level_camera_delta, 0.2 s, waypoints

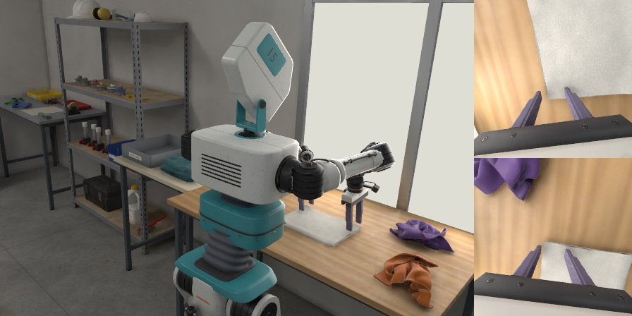R 518 821 1621, 11 99 11, -72 16 -68, 60. L 346 821 1806, 12 99 11, -72 16 -68, 60. Base. Camera 852, 1 32 95, 100 -3 0

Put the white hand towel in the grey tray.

R496484495501492496500 L503484496500492499500 B500500500
